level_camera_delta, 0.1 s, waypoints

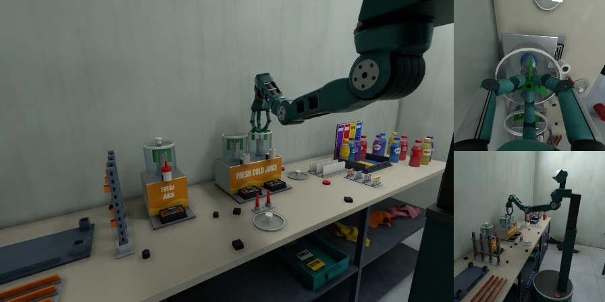R 166 160 1082, -1 100 -1, 2 -1 -100, 17, tips 0 -16 151, 13 7 152, -16 9 152. Base. Camera 452, -1 24 97, 100 4 0

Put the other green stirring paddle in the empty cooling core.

R500523500502500501486t499511495i485495492m518488489 B500500500
